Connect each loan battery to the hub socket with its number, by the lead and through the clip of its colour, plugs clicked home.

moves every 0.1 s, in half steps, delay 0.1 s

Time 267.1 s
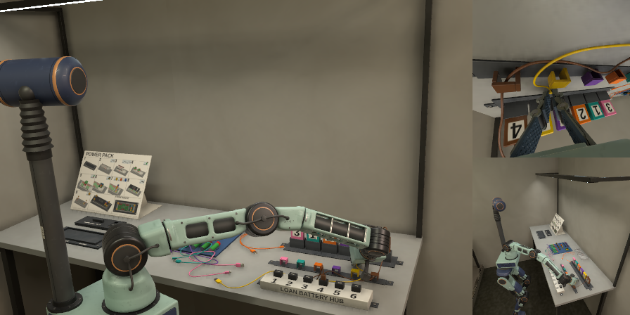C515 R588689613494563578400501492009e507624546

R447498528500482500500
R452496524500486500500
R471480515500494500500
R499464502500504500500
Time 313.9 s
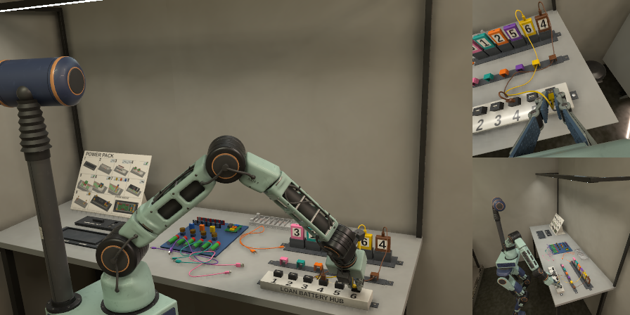C515 R575678558527578557590500456014e490567514

R507520514485500508500
R505524510499500502500
R503526508514500493500
R502526507518500492500
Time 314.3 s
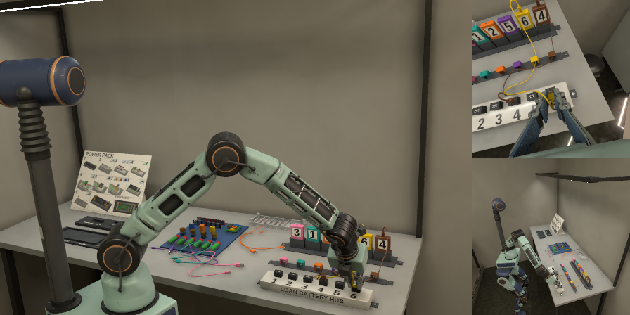C515 R575678558526580554590500456014e490567514

R502526507514500493500e511518467
R503524508510500495500
R503522508507500498500
R505520510493500505500
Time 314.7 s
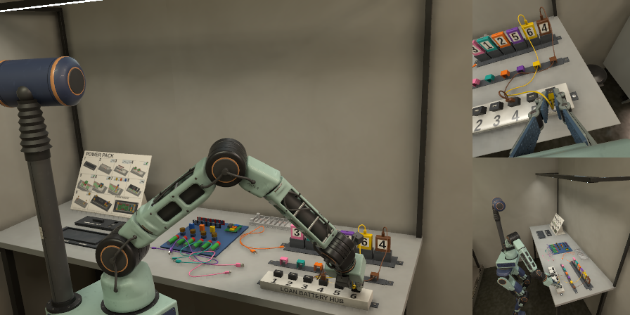C515 R575679557531571563590500456014e491569506

R505518512484500510500
R505518512486500507500
hold
R505514510
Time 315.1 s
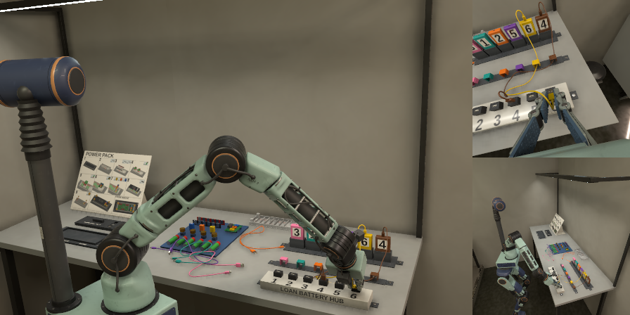C515 R575678558528576559590500456014e490568512

R505508510499500502500
R505502510500500500500
R503498508
hold
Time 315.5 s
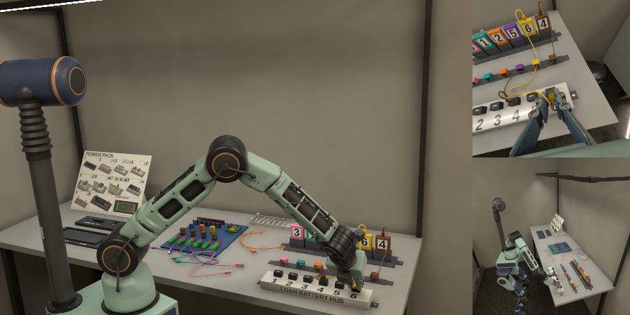C515 R575678558528576558590500456014e490567512

hold
R503498508
hold
hold
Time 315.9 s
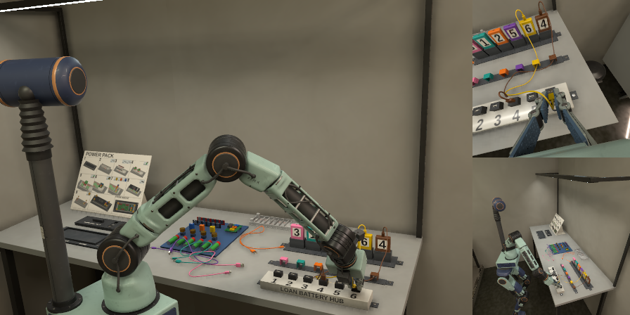C515 R575678558528576558590500456014e490567512

hold
hold
hold
hold
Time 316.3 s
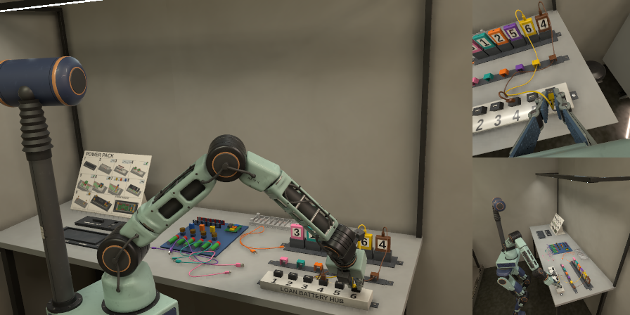C515 R575678558528576558590500456014e490567512

hold
hold
hold
hold
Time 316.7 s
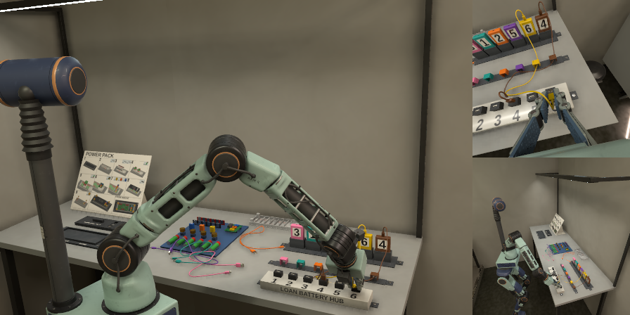C515 R575678558528576558590500456014e490567512

hold
hold
hold
hold
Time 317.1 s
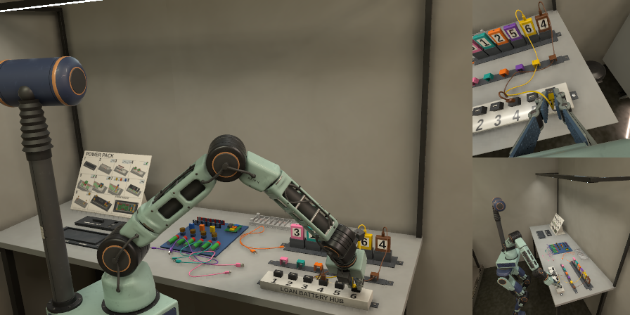C515 R575678558528576558590500456014e490567512

hold
hold
hold
hold
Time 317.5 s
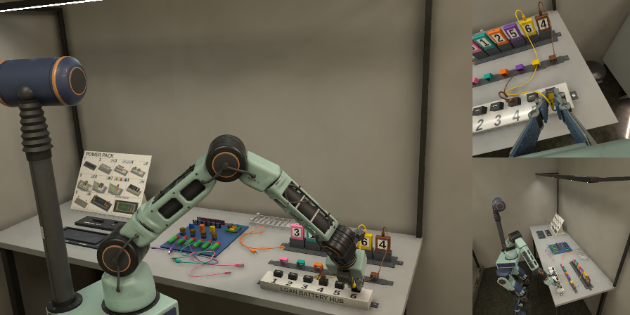C515 R575678558528576558590500456014e490567512

hold
hold
hold
hold
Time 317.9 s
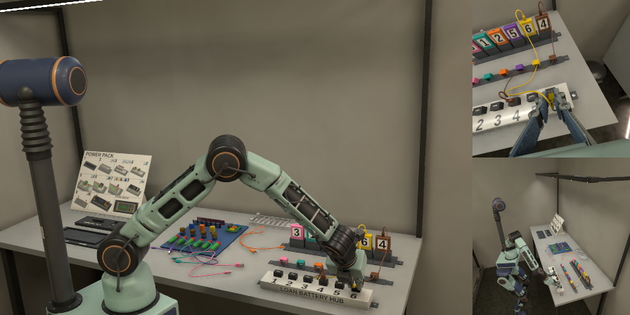C515 R575678558528576558590500456014e490567512

hold
hold
hold
hold
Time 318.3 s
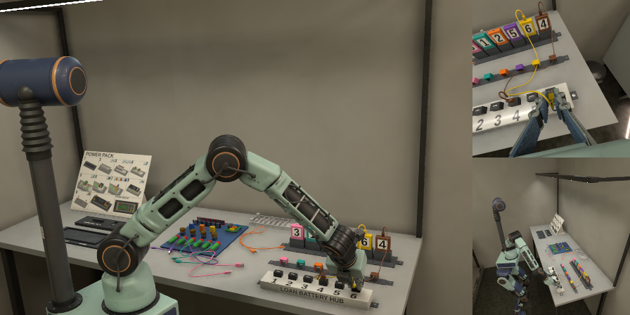C515 R575678558528576558590500456014e490567512

hold
hold
hold
hold
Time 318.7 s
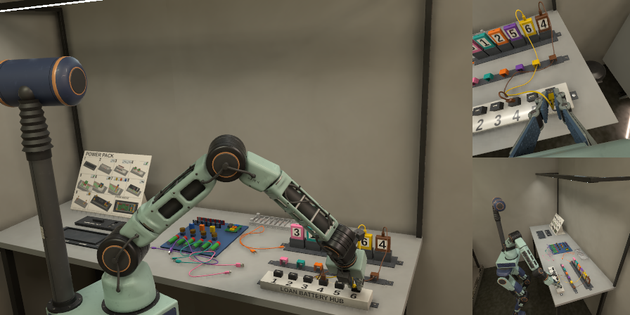C515 R575678558528576558590500456014e490567512

hold
hold
hold
hold
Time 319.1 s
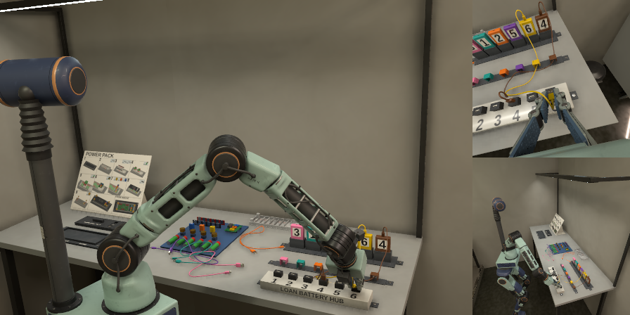C515 R575678558528576558590500456014e490567512

hold
hold
hold
hold
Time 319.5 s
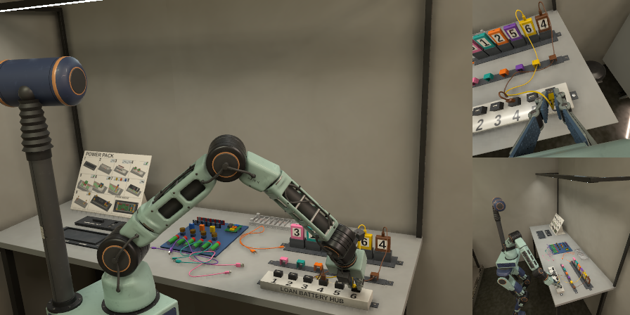C515 R575678558528576558590500456014e490567512

hold
hold
hold
hold
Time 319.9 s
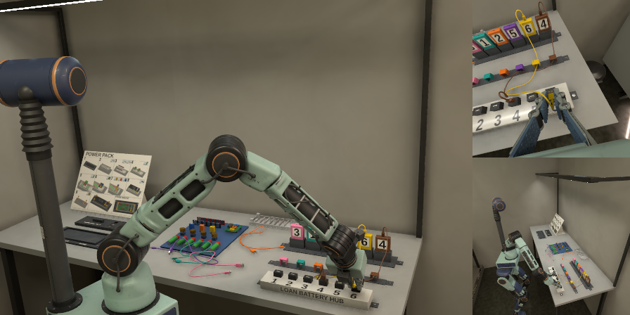C515 R575678558528576558590500456014e490567512

hold
R502500501
R500500497500500500500
R498496496497500500500
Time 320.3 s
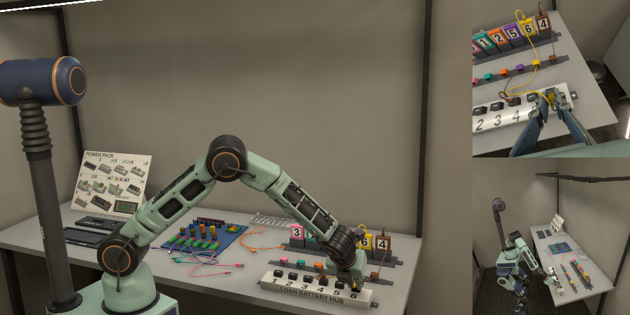C515 R575678558528576558590500456014e490567512

R497490495495500503500
R497482495481500510500
R497478497467500516500
R500476503452500524500
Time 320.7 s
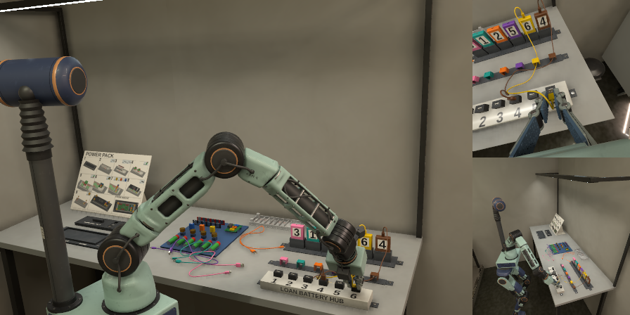C515 R574675556524583551590501456014e487564521

R502478504442500529500
R505480507440500530500
R505482507444500525500
R502486504454502519500
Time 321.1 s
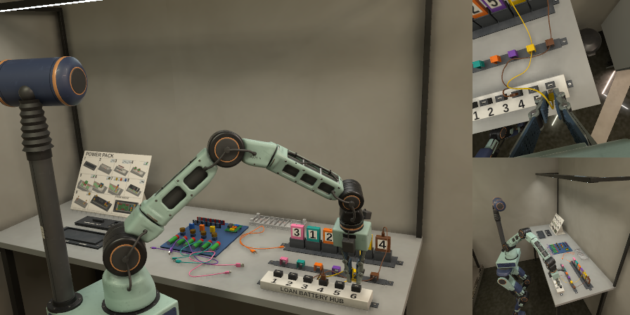C515 R574670557505599513590501456014e490572544

R500490503468502515500
R499496502482500508500
hold
hold
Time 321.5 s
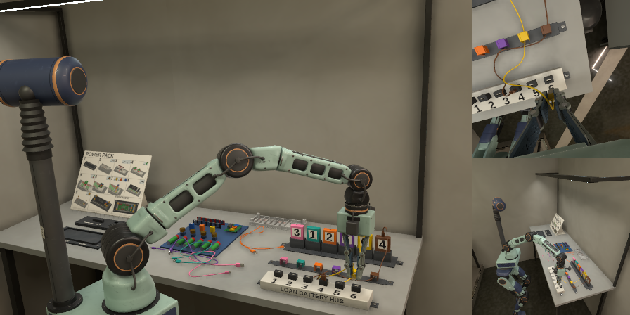C515 R574669558496600492589500455014e493580550

R501500498
hold
hold
hold
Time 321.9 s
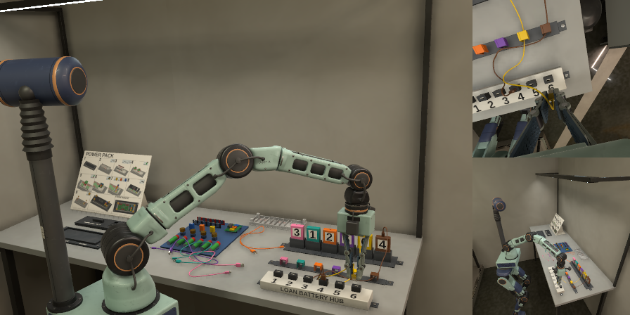C515 R575669558496600492589500455014e493580550

hold
hold
hold
hold
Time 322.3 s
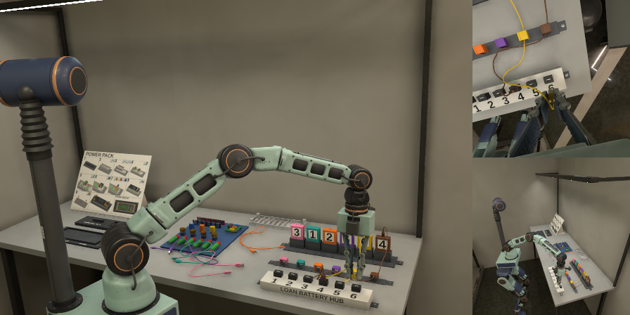C515 R575669558496600492589500455014e493580550

hold
hold
hold
hold
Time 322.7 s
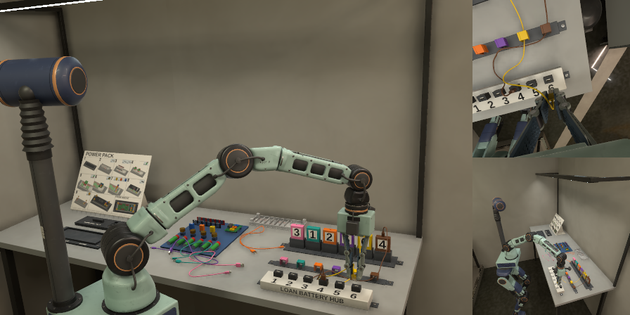C515 R575669558496600492589500455014e493580550

R499500502
R496500502 B501499500
R492500503 B501496500
R489500504 B502494500
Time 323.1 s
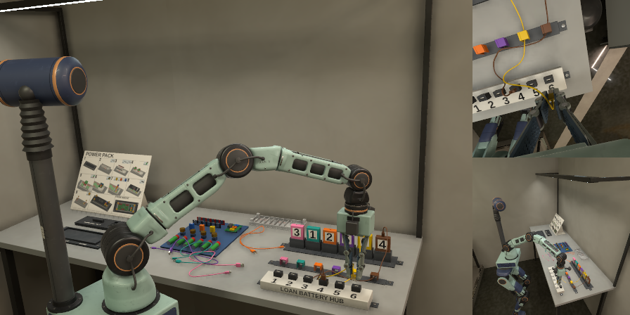C515 R574669558496600492589500455014e493579550

R485500505 B503492500
R481498507 B504491500
R478500507 B504490500
R476500506 B505489500
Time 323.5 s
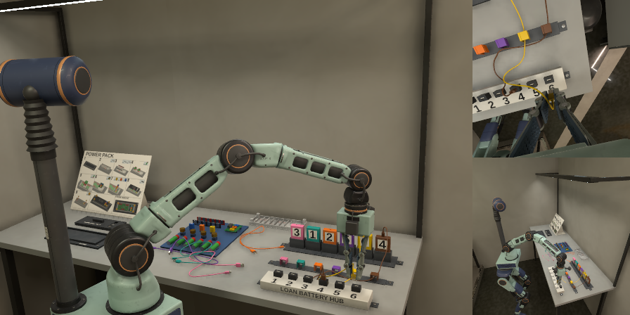C515 R574669558496600492589500455014e494575550

R475500507 B505487500
R472500510 B505486500
R471498509 B505486500
R471500509 B506486500
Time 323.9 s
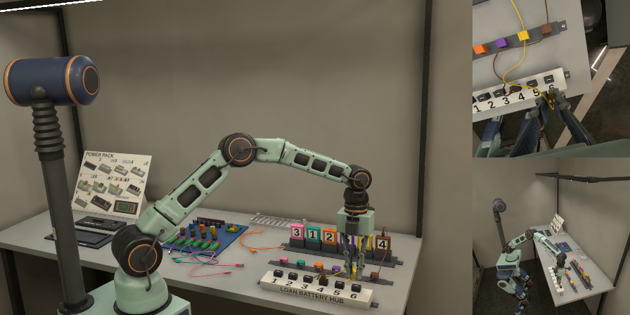C515 R574669558496600492589500455014e495570549

R470500511 B506485500
R471500509 B506485500
R471498509 B505486500
R472498510 B505486500
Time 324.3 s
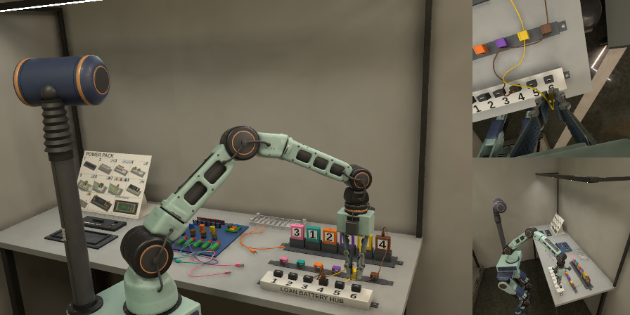C515 R574669558496600492589500455014e497566548

R474500509 B505487500
R476500506 B505488500
R478500507 B505489500
R479500506 B504491500
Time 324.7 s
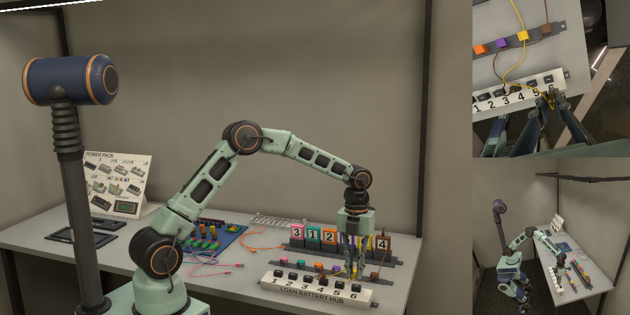C515 R575669558496600492589500455014e499563547

R485500505 B503492500
R488498505 B502494500
R492500503 B502495500
R494500500
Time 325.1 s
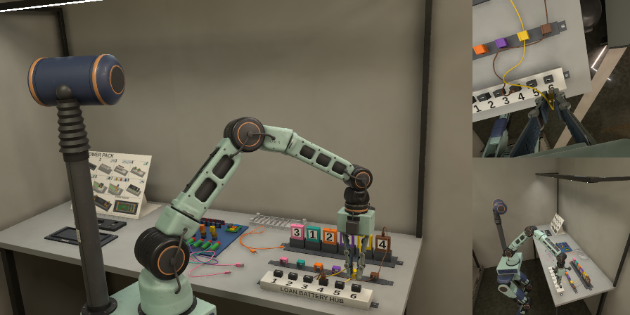C515 R575669558496600492589500455014e501561546

R497500500
hold
hold
hold
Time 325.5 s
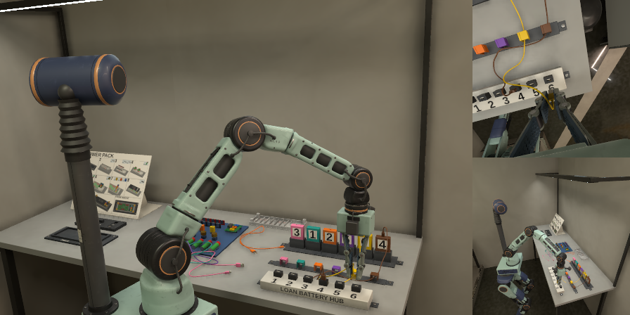C515 R574669558496600492589500455014e500561546

hold
hold
R502504507493500499500
R505506515483502498500
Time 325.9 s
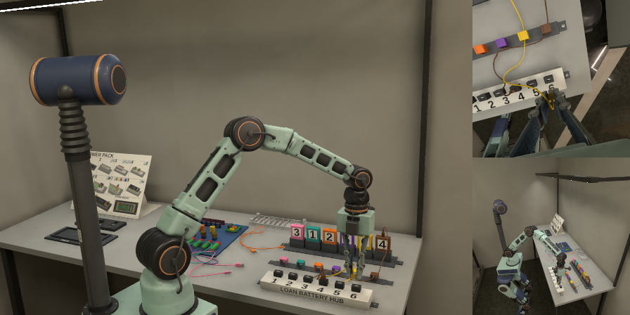C515 R575669558496600492589500455014e501561547

R509512526471504496500
R513516530464506495500
R510514528467504495500
R507510519477502496500
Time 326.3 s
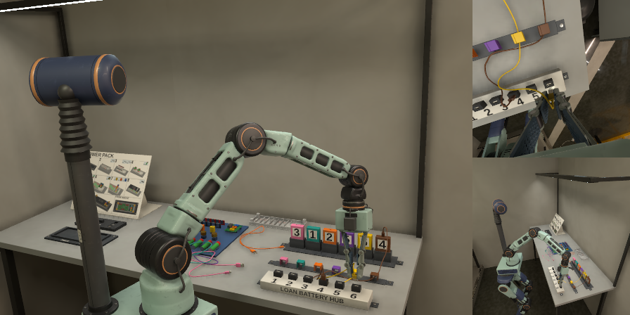C515 R577671564498596470588488454014e502572560

hold
hold
hold
hold
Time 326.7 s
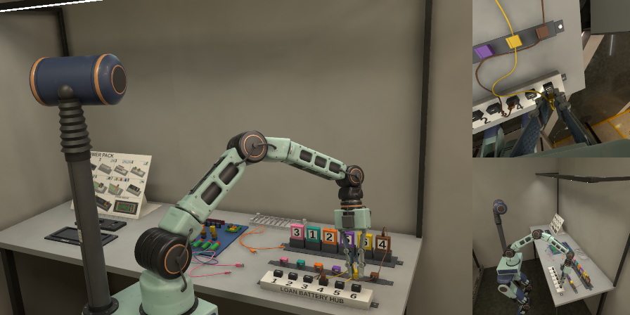C515 R577672565499593464587483454014e502574563

hold
hold
hold
hold
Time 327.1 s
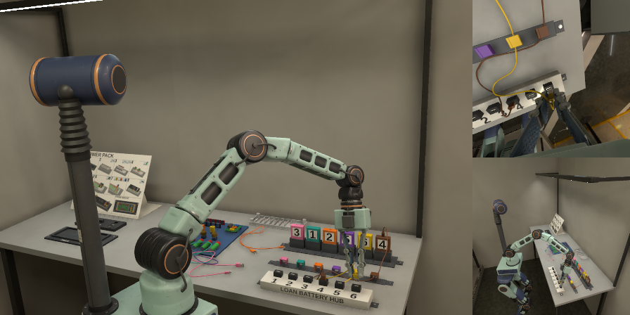C515 R577672565499593464587483454014e502574563

hold
hold
hold
hold
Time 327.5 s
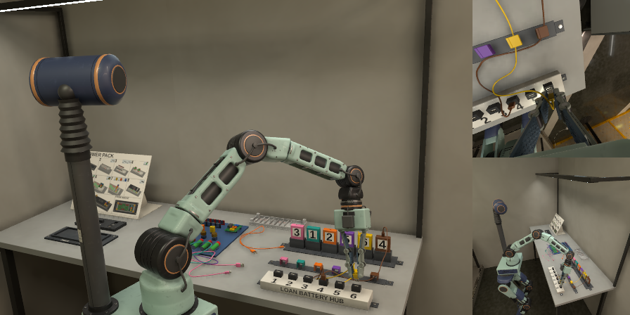C515 R577672565499593464587483454014e502574563

hold
R502510501496500502500
R500518503495502503500
R499518502495502503500
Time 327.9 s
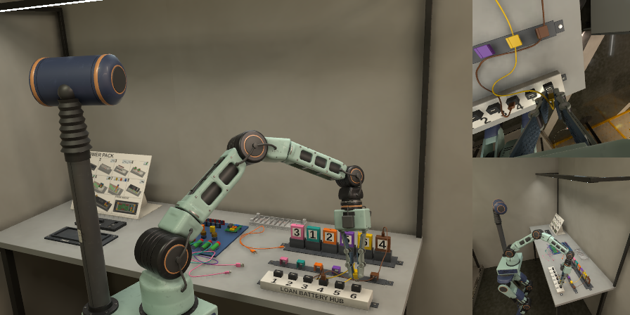C515 R577673565498593462587483454014e503577564

R500510497
R500506497
R498506499
R498508499
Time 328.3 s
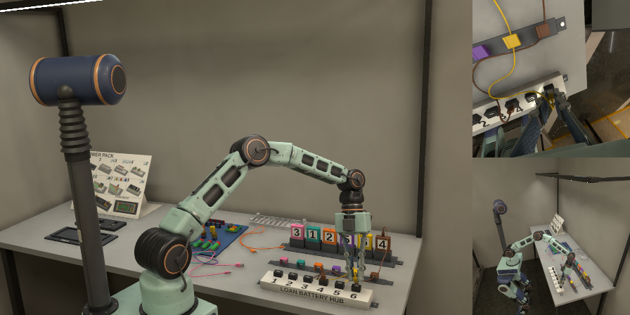C515 R577675565497592461587483454014e503578564

R498508496
R497508495
R497508495
R495506496
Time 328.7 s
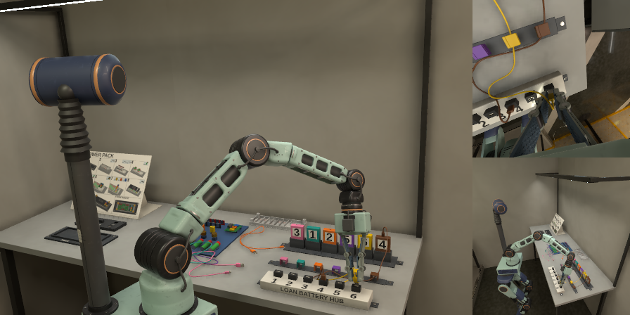C515 R577675565497592461587483454014e503578564

R496506499
R496506502
R495506503
R497508503496500510500
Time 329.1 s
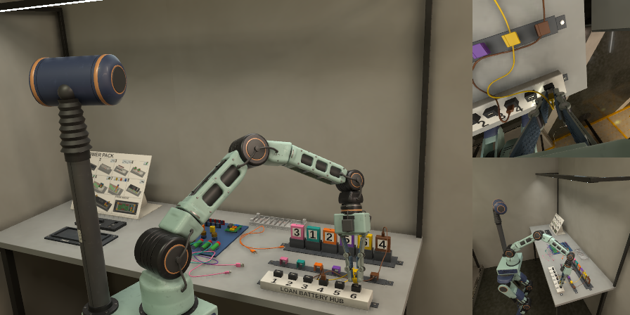C515 R577675564498592461587483454014e503577564

R500510503493500520500
R503510503492500525500
R502510504492500522500
R503508505492500522500
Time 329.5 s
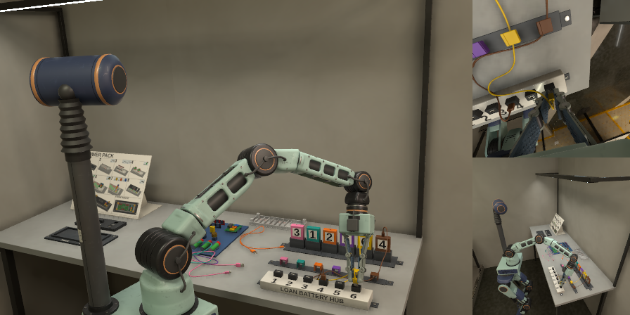C515 R578676565485588455589492455014e512591564

R505508504491500519500
R503508505490500515500
R502508504489498509500
R502510501499498502500
